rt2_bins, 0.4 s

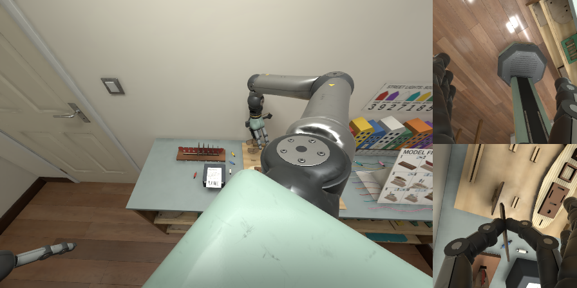R 292 -655 162, -20 -3 -98, -87 47 16, 0, tips 0 -8 144, 23 78 145, 0 6 146, -23 82 144. L 432 222 303, 0 0 -100, 0 -100 0, 126, tips 0 76 145, 23 -74 147, 0 -74 147, -23 -74 147. Base. Head -51 49. Camera 103 -63 766, 41 -51 -75, -78 -63 0

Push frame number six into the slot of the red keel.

0 139 138 126 129 126 139 255 128 128 128 128 128 128 128 128 128 128 128 128 128 128 128 128 128 128 0 128 128 128 128 128 128 128 128 128 128 128 128 128 128 128 128 128
